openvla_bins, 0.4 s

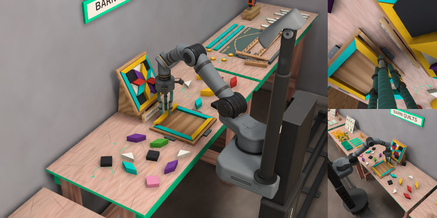R 10 9 2374, 3 84 54, -85 -26 45, 35. Base. Camera 1377, 0 -83 -55

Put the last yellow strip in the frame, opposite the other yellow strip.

128 130 129 128 128 128 59 128 128 128
